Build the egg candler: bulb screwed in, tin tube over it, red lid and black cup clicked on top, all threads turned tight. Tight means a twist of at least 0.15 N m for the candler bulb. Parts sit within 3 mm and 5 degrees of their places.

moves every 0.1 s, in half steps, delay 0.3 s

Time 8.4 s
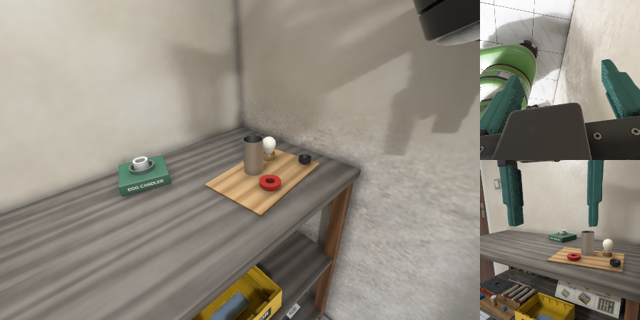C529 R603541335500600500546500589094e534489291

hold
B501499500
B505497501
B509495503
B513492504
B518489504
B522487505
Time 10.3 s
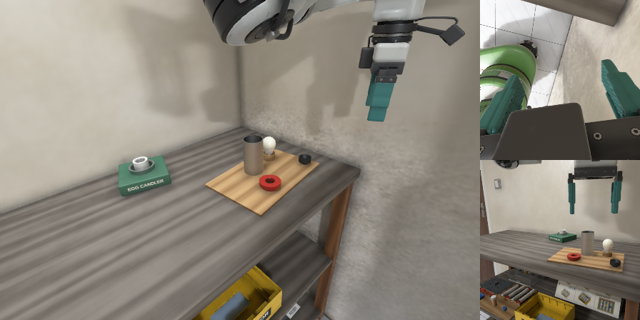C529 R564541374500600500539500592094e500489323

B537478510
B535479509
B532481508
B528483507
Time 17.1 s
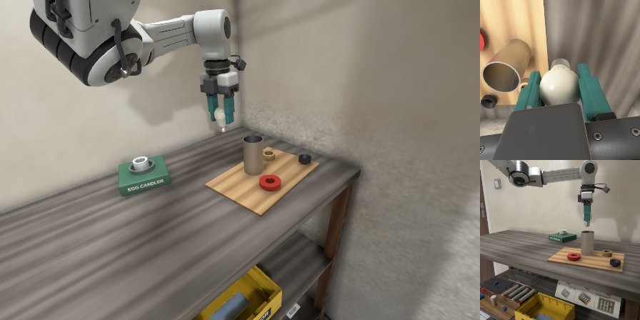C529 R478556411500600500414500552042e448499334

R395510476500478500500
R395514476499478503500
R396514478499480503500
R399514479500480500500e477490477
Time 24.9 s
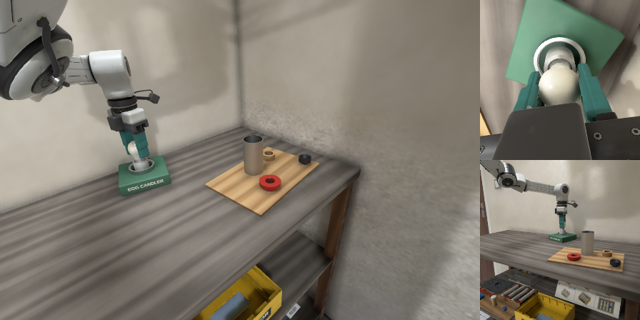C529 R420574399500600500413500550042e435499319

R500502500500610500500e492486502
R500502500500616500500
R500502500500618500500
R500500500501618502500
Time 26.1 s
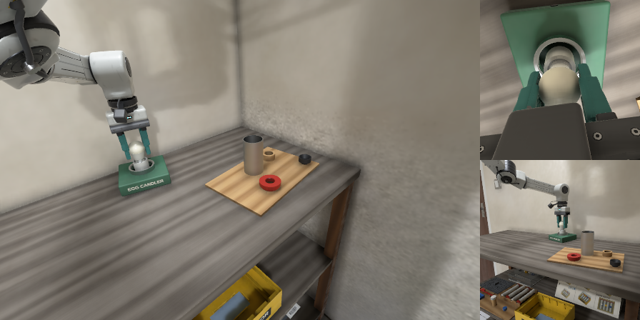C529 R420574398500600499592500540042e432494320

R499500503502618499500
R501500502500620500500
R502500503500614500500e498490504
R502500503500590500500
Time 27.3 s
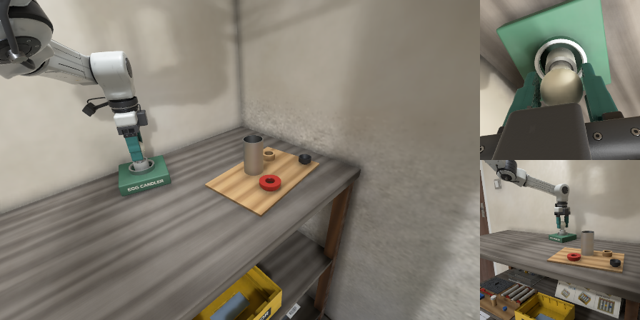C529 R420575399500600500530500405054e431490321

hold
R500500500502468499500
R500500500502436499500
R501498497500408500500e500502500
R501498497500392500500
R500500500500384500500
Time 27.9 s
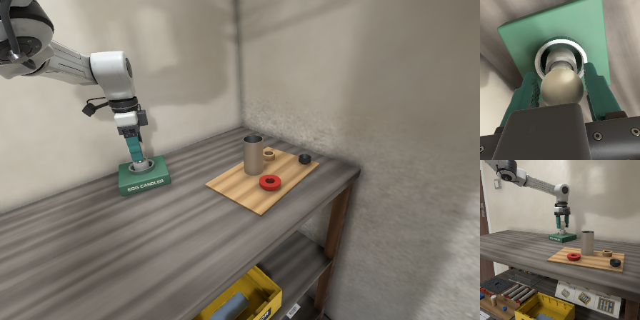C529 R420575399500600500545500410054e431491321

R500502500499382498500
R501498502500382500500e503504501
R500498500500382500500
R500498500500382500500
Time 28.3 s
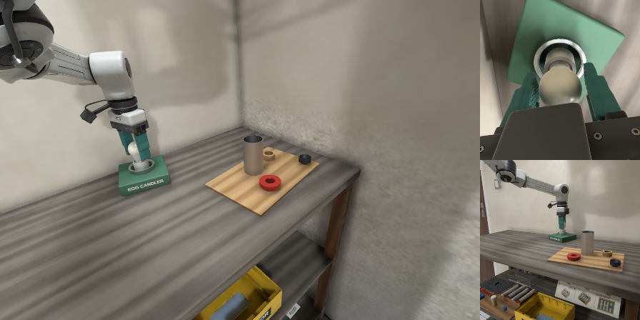C529 R420575399500600500595500467054e432493320

R502500499500382500500e503508498
R500500500500382500500
R499500498500382500500
R500500500500382500500e504508500
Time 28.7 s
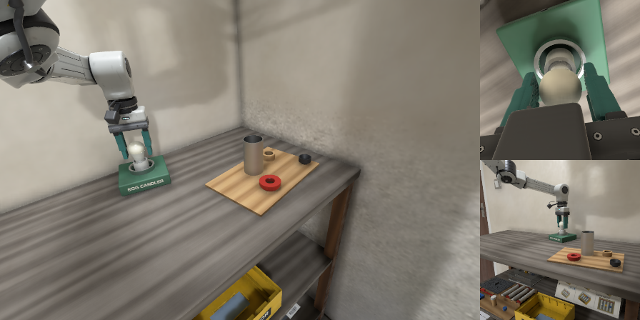C529 R420575399500600500591500541054e433494320

R500500500500382500500
R500498500500382500500
R502498499500382500500e505508497
R503498501500382500500
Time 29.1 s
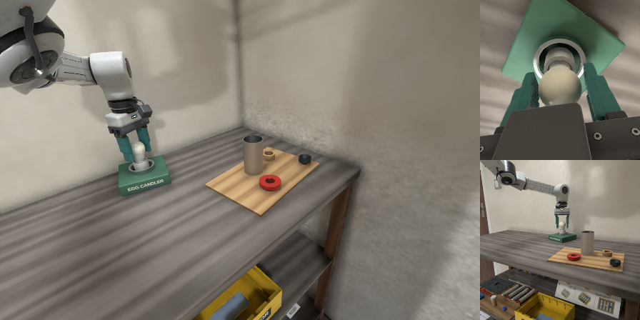C529 R420575399500600500519500598054e434496320

R501500502500386500483
R500500500500410500500
R500500500500440500500
R502500499500470500500
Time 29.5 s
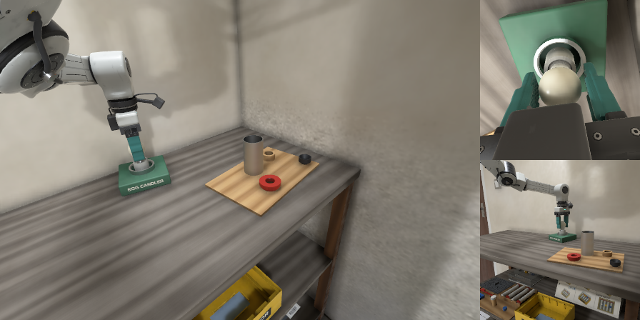C529 R420575399500600500438500578054e435498319

R502500499500494500500
R500498500501530502500e493492500
R500498500500562500500
R500498500500592500500
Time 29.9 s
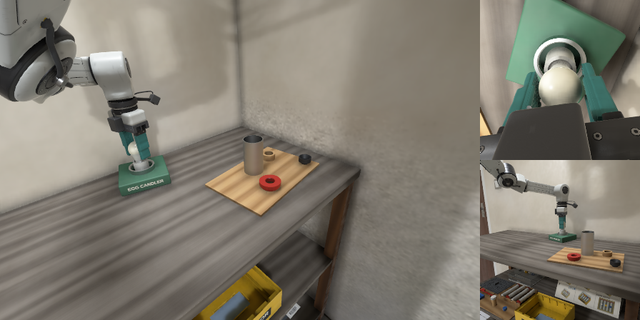C529 R420575399500600500413501550046e436499319

R500498500500610500500
R500498500500616500500e491488501
R500498500500618500500
R498498501500618500500
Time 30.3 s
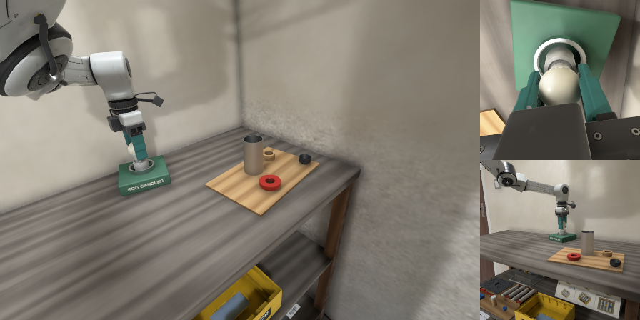C529 R420575399500600500448500585043e435498319

R498498501500618500500
R498498501500618500500e494486501
R499498503500618500500
R499498503500618500500
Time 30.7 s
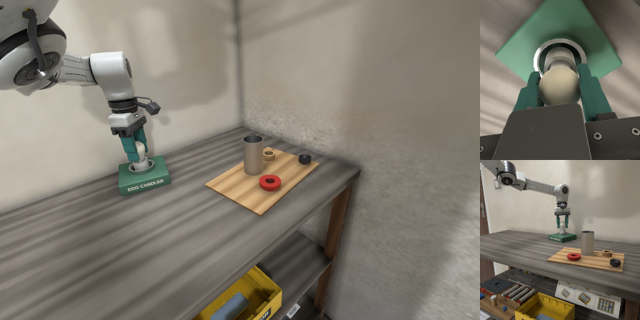C529 R420575399500600500530500595043e434496320

R499498503502618499500
R499498503502618499500e494488501
R499498503502618499500
R501498502500618500500
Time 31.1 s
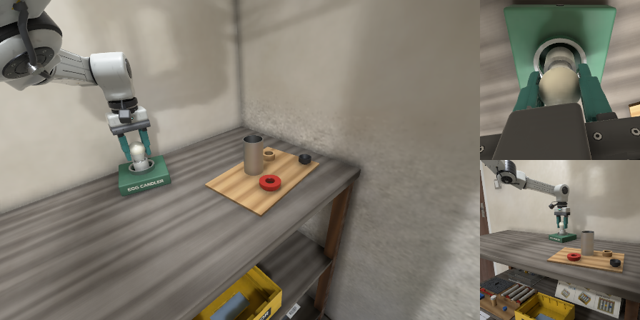C529 R420575398500600499592500540043e433494320

R502498503500618500500
R502498503500618500500e496488505
R502498503500614500500
R501498502500590500500
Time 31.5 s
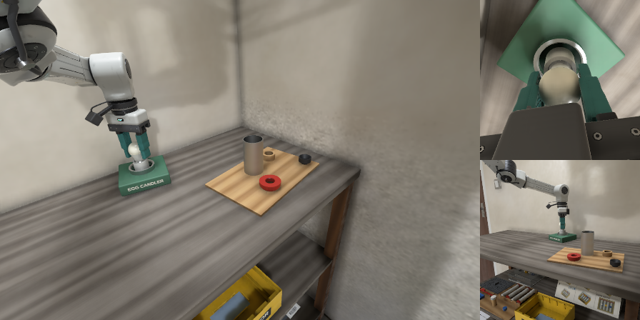C529 R420575398500600500594500466043e432492320

R504498502502560499512
R504498502500532500500
hold
hold
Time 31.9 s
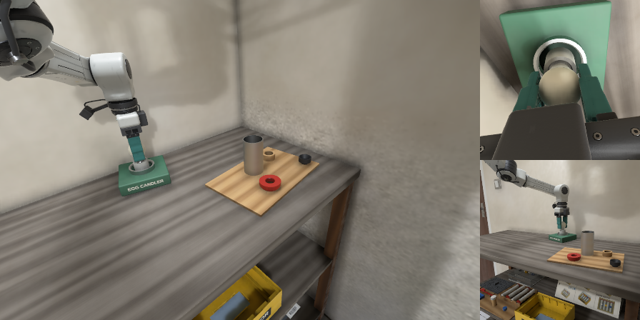C529 R419575399500600500539500408043e431491321

hold
R499500498
hold
hold
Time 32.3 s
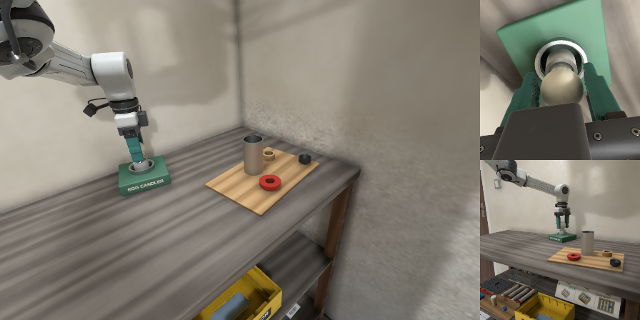C529 R420575399499600500530500405055e431491321

hold
R500498500500468500500
R500498500502436499500
R500500500502408499500e500502500
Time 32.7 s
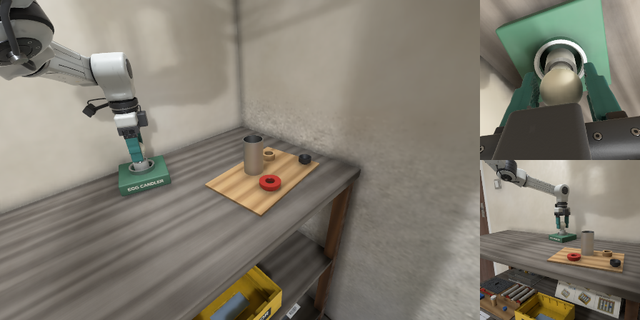C529 R420575399499600500531500405055e431491321

R500500500500392500500
R500498500500384500500
R502500499500382500500
R500500500500382500500e503504501
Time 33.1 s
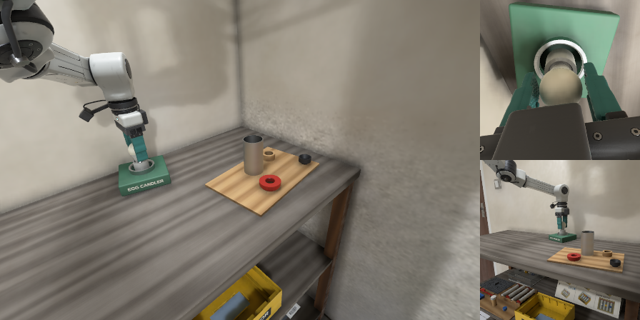C529 R420575399500600500580500439055e431491321

R500500500500382500500
R499498498500382500500
R502500499500382500500
R500500500500382500500e504506500
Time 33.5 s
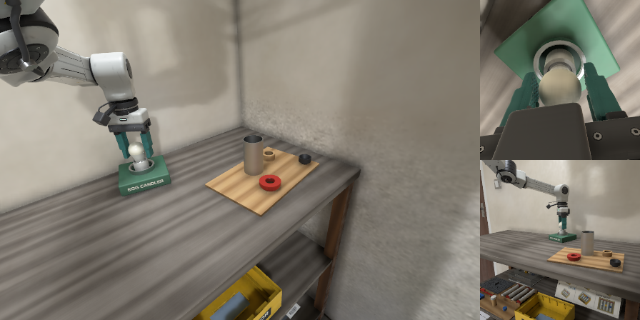C529 R420575399500600500600500510055e432493320

R500498500500382500500
R500498500500382500500
R503500501502382499500
R500500500500382500500e505508497
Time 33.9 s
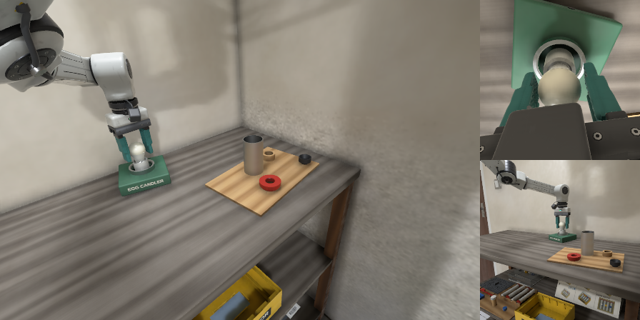C529 R419575399500600500549500587055e433495320

R500500500500382500500
R500498500500382500500
R502500499500386500480e503508498
R500498500500410500500
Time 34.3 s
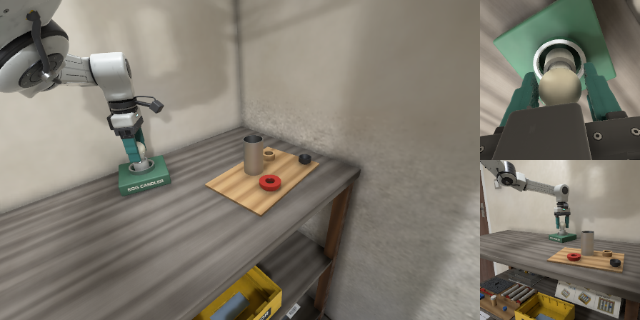C529 R419575399500600500476500597055e434497320

R500500500500440500500
R501500502500470500500
R503500501500494500500
R500498500501530502500
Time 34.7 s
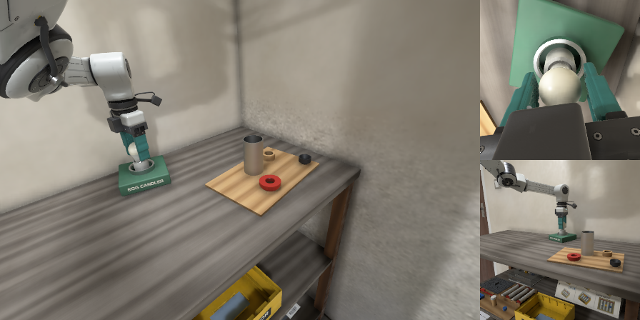C529 R420575399500600500415500553053e435499319

R500498500500562500500
R500500500500592500500
R500500500501610502500e491486501
R500500500500616500490
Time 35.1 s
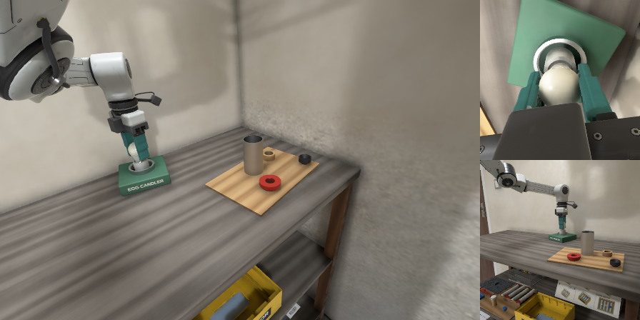C529 R420575399500600500421500562043e435499319

R500500500500618500500
R500500500500618500500
R498498501500618500500
R498498501500618500500e494488501
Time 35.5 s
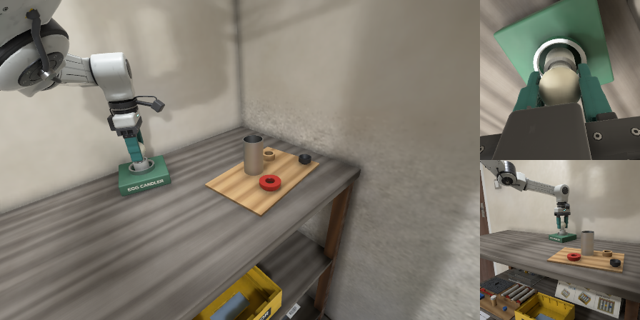C529 R420575399500600500498500600043e434496320

R499498503500618500500
R499498503500618500500
R499498503502618499500e494488501
R499498503502618499500
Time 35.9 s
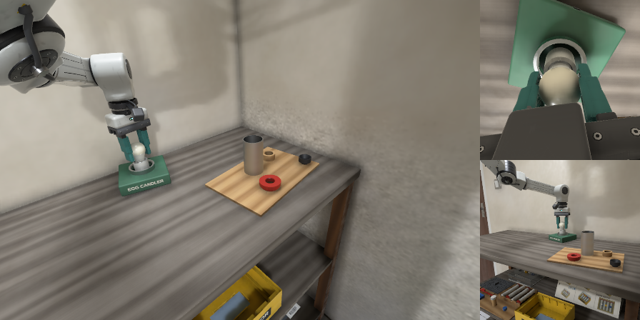C529 R420575398500600499567500574042e433495320

R499498503502618499500
R501498502502620499500
R502498503500620500500e497488502
R502498503500618500500
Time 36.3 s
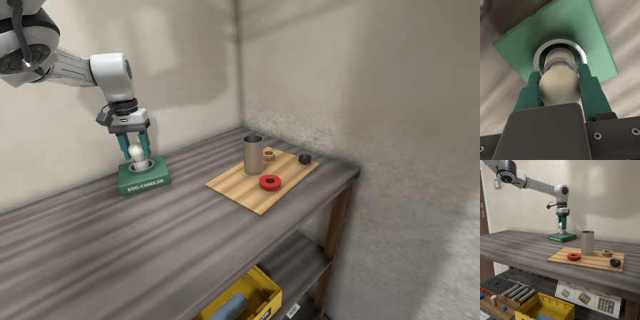C529 R420576398500600500599500488042e432493320

R502498503500614500500
R501498502502590499500
R503498501500562500500
R501498502500534500500
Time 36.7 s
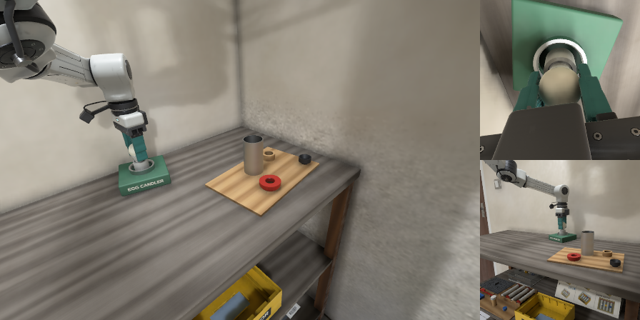C529 R419576398500600500564500424042e432492321

hold
R500498500
hold
hold
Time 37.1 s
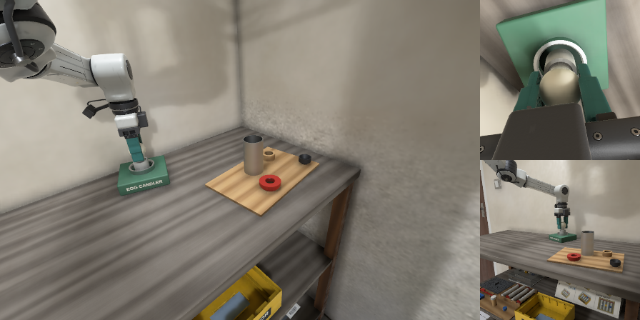C529 R420576399500600500532500405042e432491321

hold
hold
R500496500
hold
hold
R500496500500502500521
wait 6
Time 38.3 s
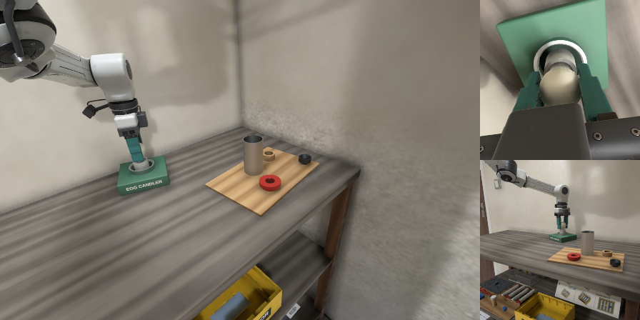C529 R420575399500600500531500405052e432491321

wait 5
R502500499
hold
hold
R500500500
hold
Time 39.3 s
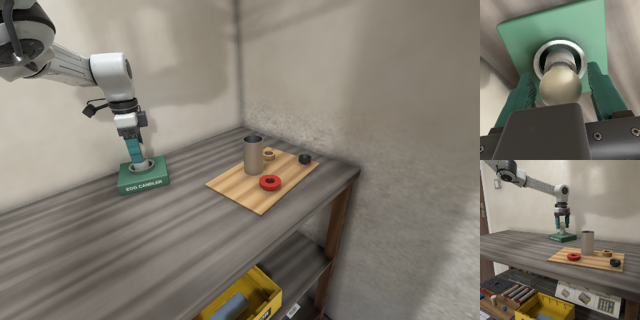C529 R420575399500600500531500405063e431491321

R500498500500500500513
R500486500
R502472499e486482497
R512450500
R529434501
R559438502
R585452503
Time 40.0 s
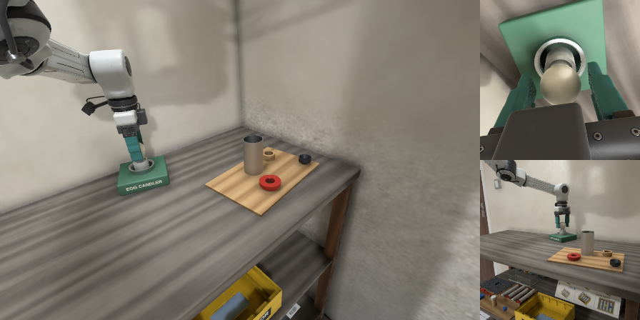C529 R420572399500600500531500405072e429488320

R604468503e501494506
R607476504
R609482503
R609486503
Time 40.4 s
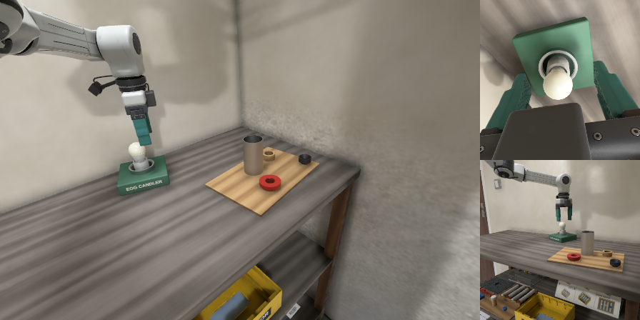C529 R431561399500600500531501405076e427486318

R609488503
R609492503e525504534
R609496503e530504538
R609500503e535508540
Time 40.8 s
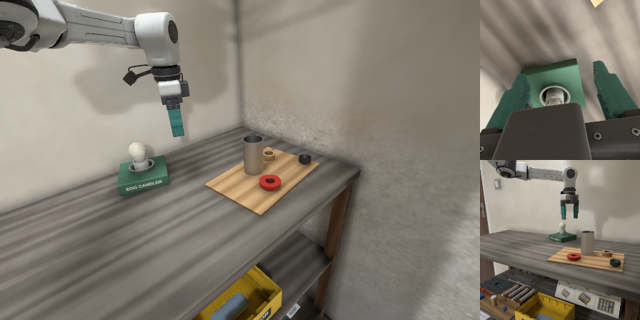C529 R454557400500600500531500405076e429487322

R609506503e543512542
R607512504e548514541
R600520503e549516539
R587524502
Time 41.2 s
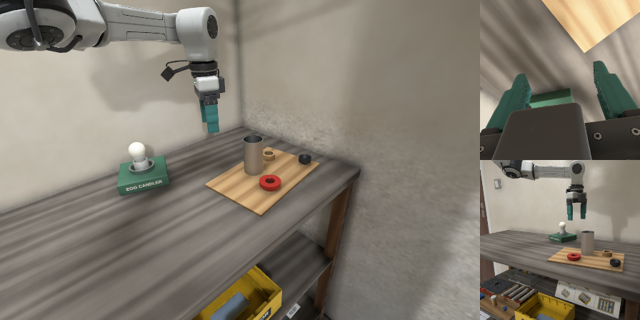C529 R479556401500600500531500405076e438489332

R563520500
R538514501
R516510500
hold
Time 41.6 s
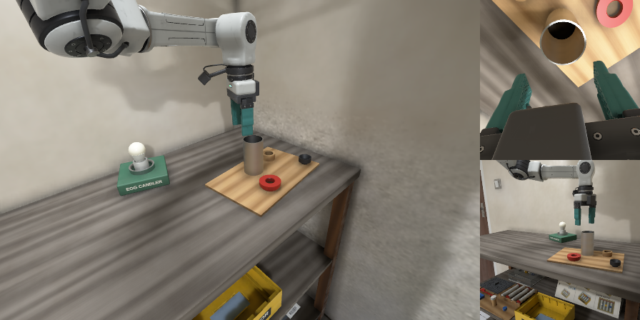C529 R497560401500600500531500405076e446491338

hold
hold
R500508500
R500522500
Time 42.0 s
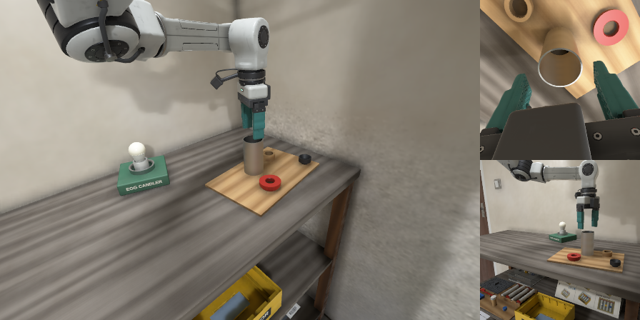C529 R502562401500600500531500405076e449493339

R502536499
R502542499
R500544500
R500540500
R500530500
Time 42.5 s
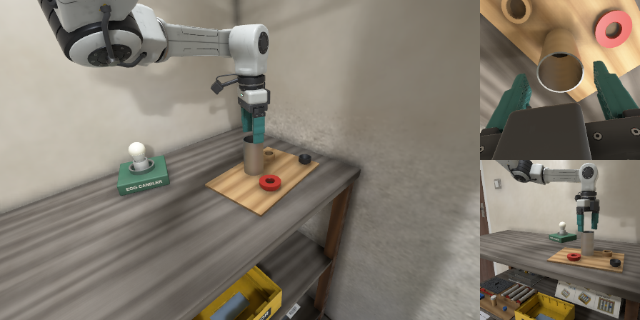C529 R502566402500600500531500405076e450495339

R500520500
R500510500
hold
hold
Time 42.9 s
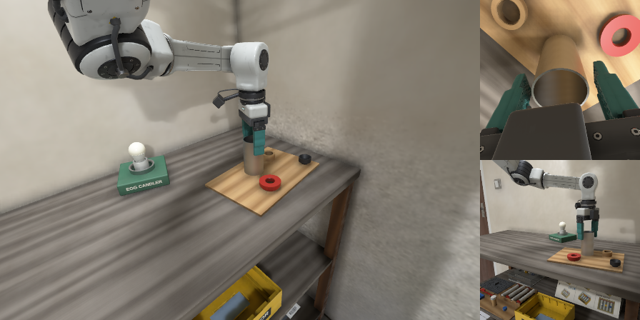C529 R503575401500600500531500405076e452499338

R500498500500500500472
hold
hold
R500500500
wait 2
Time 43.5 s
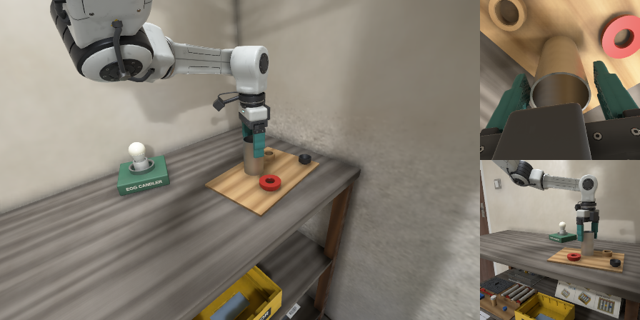C529 R502576401500600500531500405076e453499338

hold
hold
hold
hold
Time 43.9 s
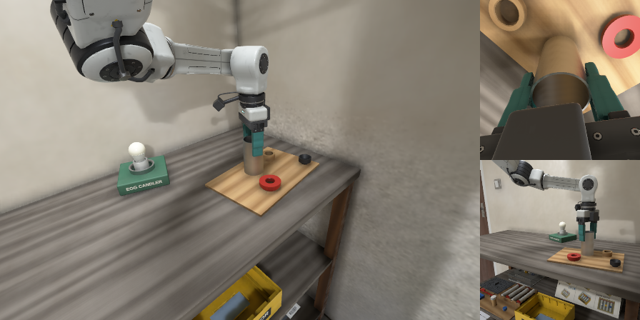C529 R502576402500600500531500405057e453499338

R500486500e495488503
R496472500
R477452500
R452440498
R429436498
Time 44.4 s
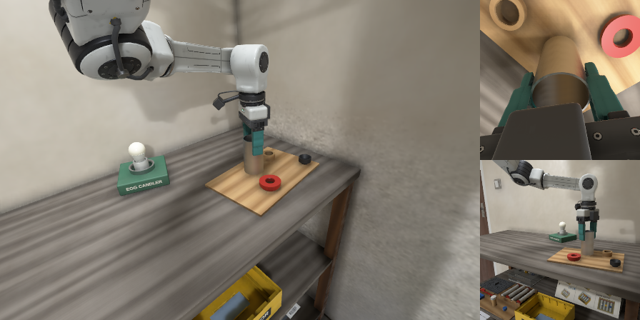C529 R502574402500600500531500405057e452498338

R415442497500498500500
R406448498e444466468
R400452497e447462469
R400456497
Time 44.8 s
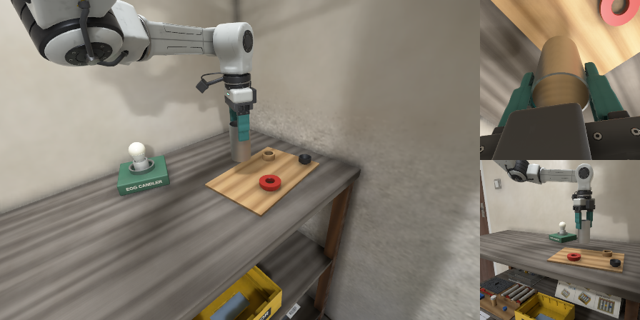C529 R489561401500600500531500405057e442492333

R398460498
R397464499500498500500
R396466497
R396470497
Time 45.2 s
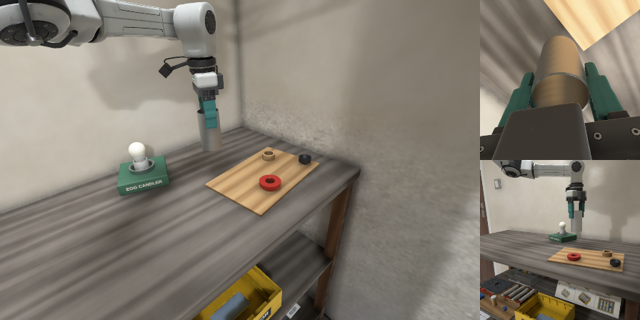C529 R468552400500600500532500405057e432485326

R396472497
R395476495498498501500e476472479
R393480496e480474482
R398490498e486480488
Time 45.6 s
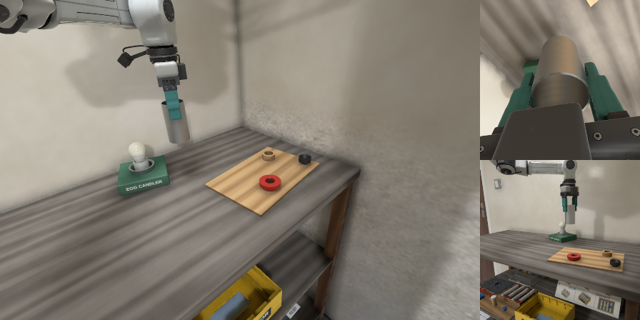C529 R446545400500600500532500405057e426481320

R410496498
R436500498
R461502500
R481502500501498502500
